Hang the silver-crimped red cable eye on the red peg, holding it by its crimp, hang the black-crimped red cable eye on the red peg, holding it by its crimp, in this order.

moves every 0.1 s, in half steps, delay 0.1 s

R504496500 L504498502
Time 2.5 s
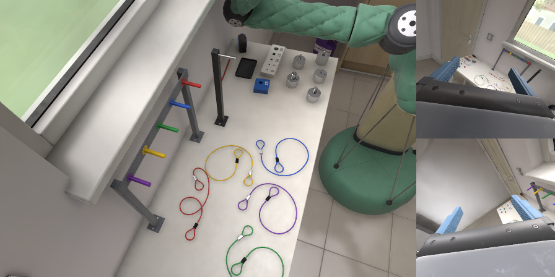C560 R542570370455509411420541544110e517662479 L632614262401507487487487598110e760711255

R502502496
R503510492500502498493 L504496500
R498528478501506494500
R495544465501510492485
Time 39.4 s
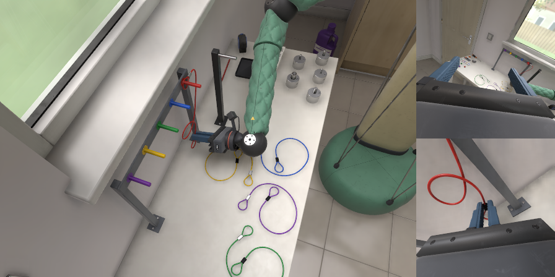C560 R468713377409524533541549577010e553659474 L632615262401507487487487598110e796665298

hold
R502492500496500504500
R502490498489500505500
R501484494481500506500
R501480492475498510500
R501478488469498513500
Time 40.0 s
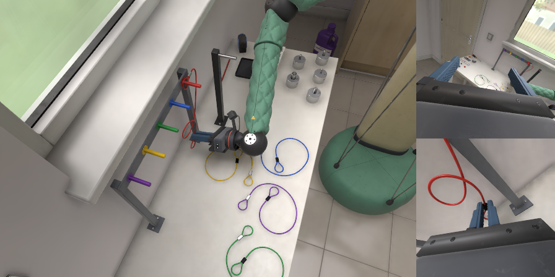C560 R468711376408523531539557572010e554660475 L632615262401507487487487598110e796665298

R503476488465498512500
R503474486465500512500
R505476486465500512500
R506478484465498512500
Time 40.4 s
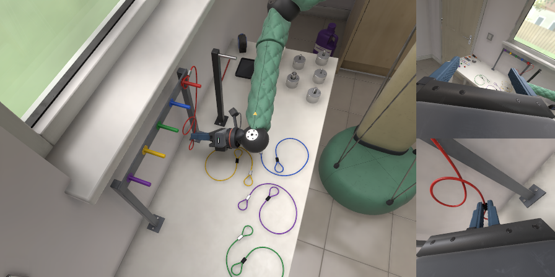C560 R468706373406522525532577555010e557662477 L632614262401507487487487598110e796665298

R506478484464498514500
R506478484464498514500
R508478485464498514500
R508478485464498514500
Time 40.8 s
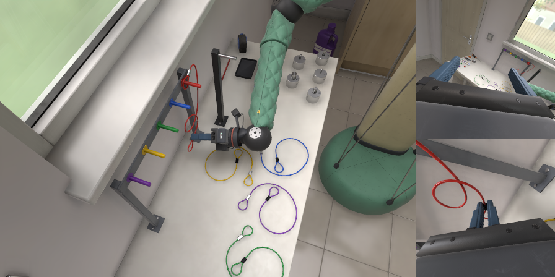C560 R469703370403519518524591533010e561665477 L632615262401507487487487598110e796665298

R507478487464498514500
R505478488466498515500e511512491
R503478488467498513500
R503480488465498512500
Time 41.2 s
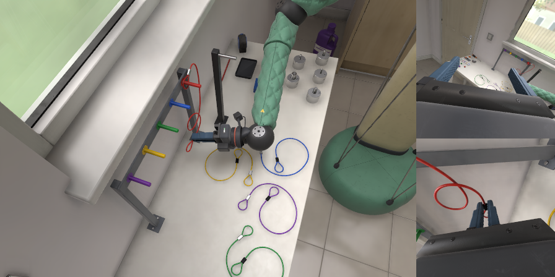C560 R470699367402513513514599509010e564668477 L632614262401507487487487598110e796665298

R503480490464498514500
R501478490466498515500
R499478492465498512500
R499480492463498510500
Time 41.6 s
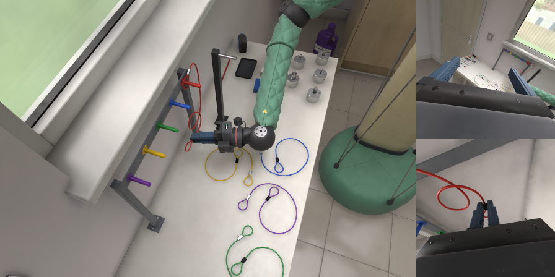C560 R470695364401507509505599484010e568671476 L632615262401507487487487598110e796665298

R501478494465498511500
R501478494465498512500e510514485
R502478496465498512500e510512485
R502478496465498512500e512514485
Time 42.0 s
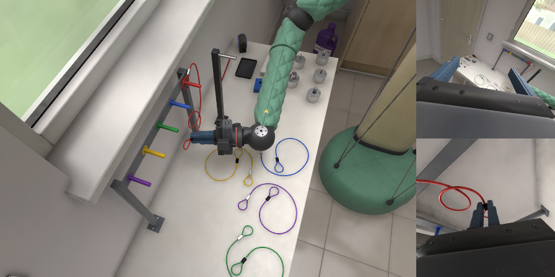C560 R469692363400502507499592461010e571673476 L632615262401507487487487598110e796665298

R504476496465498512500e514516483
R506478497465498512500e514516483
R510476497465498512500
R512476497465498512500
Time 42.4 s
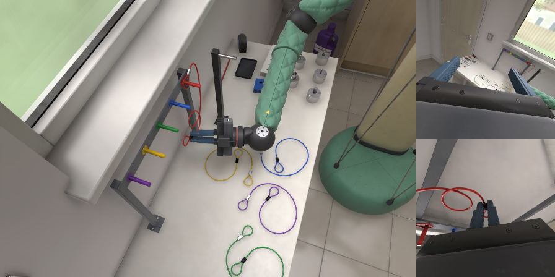C560 R470688362400494506492577436010e575677474 L632614262401507487487487598110e796665298

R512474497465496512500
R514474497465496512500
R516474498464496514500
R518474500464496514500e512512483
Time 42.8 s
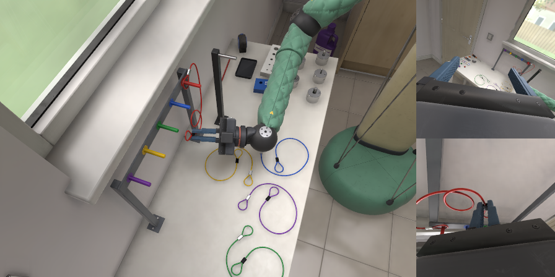C560 R471684361401488506488559420010e578679473 L632615262401507487487487598110e796665298

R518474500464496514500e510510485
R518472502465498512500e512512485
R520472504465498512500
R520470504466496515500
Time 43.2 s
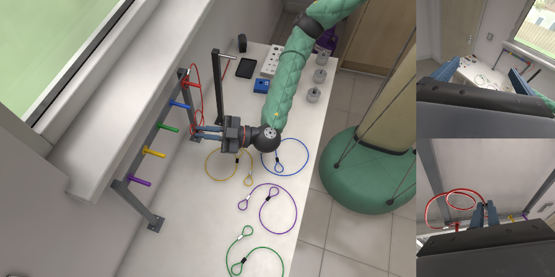C560 R475679361402480507486535407010e581681472 L632615262401507487487487598110e796665298

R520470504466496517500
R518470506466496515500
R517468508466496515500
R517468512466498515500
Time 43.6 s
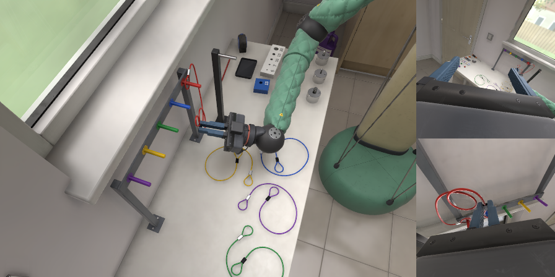C560 R478673362405472511487506401010e585684470 L632614262401507487487487598110e796666298

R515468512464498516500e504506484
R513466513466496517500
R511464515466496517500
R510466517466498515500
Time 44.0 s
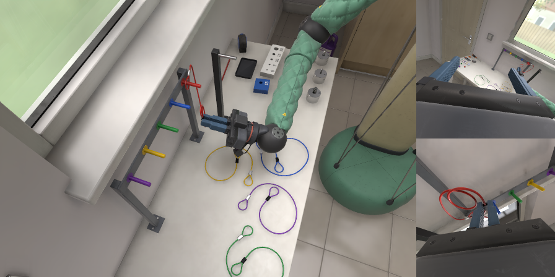C560 R481666364408465517490480403010e587685469 L632615261401507487487487598110e796665298

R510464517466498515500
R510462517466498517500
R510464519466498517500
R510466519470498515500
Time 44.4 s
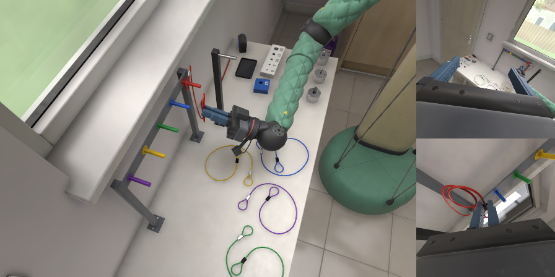C560 R482660368412460525495455411010e588686467 L632614262401507487487487598110e796665298

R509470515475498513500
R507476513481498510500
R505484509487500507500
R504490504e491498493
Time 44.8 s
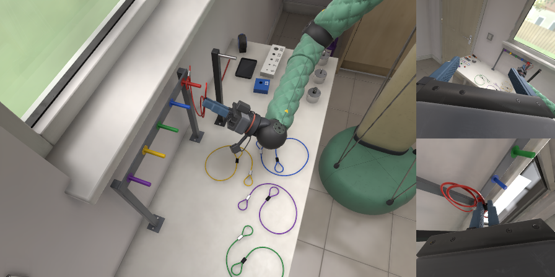C560 R483655371415457530501441420010e589687465 L632615262401507487487487598110e796665298

Re491498493
hold
hold
R500496502
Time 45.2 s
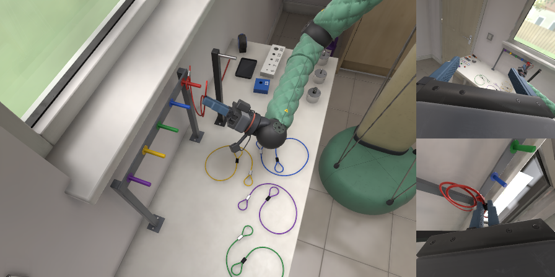C560 R483654371415457531501440420010e588687466 L632615262401507487487487598110e796666298

R498498504500500502500
R489498507500504504500
R483498508499506506500
R477498510497508508500
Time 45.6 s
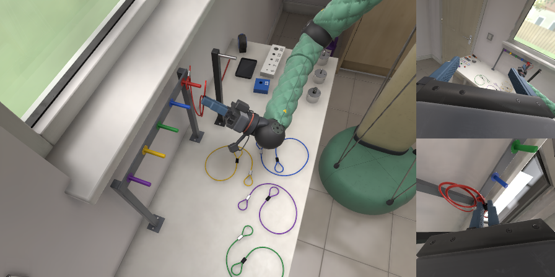C560 R482654371417456533501439420010e587686464 L632614262401507487487487598110e796666298

R477496510497508508500
R475496512497510508500
R477494512499510508500
R477494512499510510500
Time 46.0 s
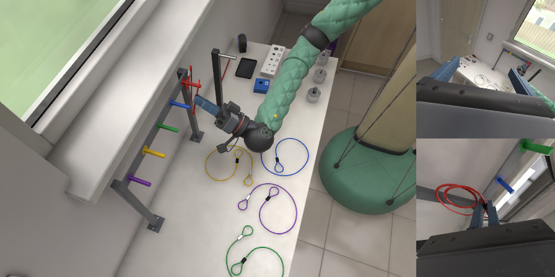C560 R476655373421452538500438421010e585686461 L632615261401507487487487598110e796666298

R477496512497510510500
R479496510497508508500
R483496506500506504500
R487496505500504504500
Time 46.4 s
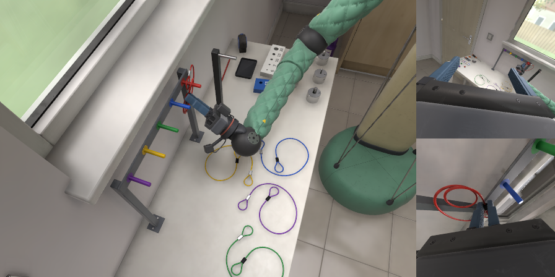C560 R470655375427447544498437422010e581685456 L632615262401507487487487598110e796666298

R490496503
R492498503500502502500
R496496502500502502500
R500496502
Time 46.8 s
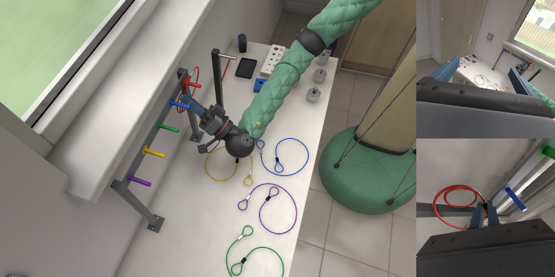C560 R468655376429446546498437422010e579684454 L632614262401507487487487598110e796666298

hold
hold
hold
R504496500498500496500
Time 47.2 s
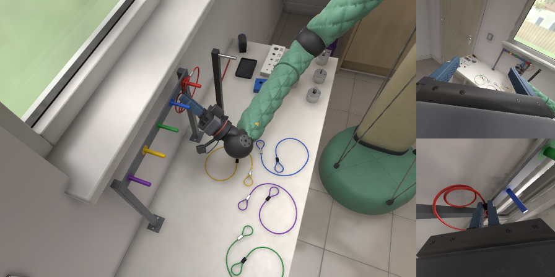C560 R468655376430446546498437422010e579684454 L632615262401507487487487598110e796666298

R504496500497500494500
R504496498493498487500
R506498499490496481500
R506498497488494477500
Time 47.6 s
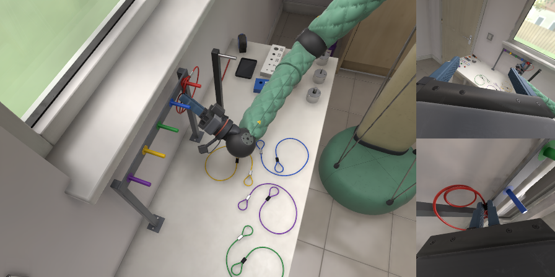C560 R468655375424455547493434425010e582686453 L632615262401507487487487598110e796666298

R506496497488494477500
R506496499488494477500e514510483
R506500499488496479500
R504498500492498483500
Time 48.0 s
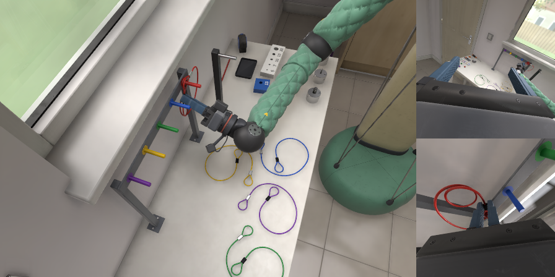C560 R468655375417470547485430430010e585688452 L632615262401507487487487598110e796666298

R504496500495498489500
hold
R502496500498500498510
R502496502500500500503
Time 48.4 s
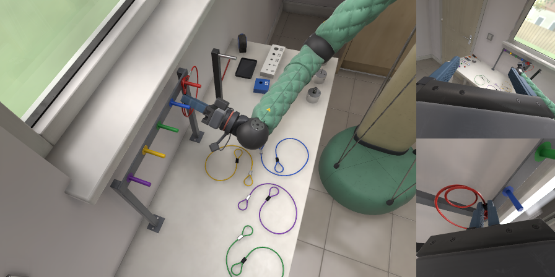C560 R469655374415477547481429432010e587689451 L632615261401507487487487598110e796666298

R502496502500500500506
hold
hold
hold
